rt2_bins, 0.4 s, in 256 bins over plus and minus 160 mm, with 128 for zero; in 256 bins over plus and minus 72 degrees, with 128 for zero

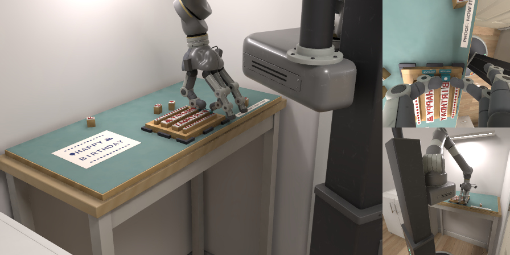R 448 94 911, -17 -8 -98, -87 -45 19, 15, tips 0 -20 156, 30 95 176, 0 18 161, -30 96 176. Base. Camera -675 661 1387, 84 -38 -39, -42 -91 -1

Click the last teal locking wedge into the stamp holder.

0 128 128 128 128 128 128 217 128 126 129 128 128 128 128 128 129 128 128 128 128 128 128
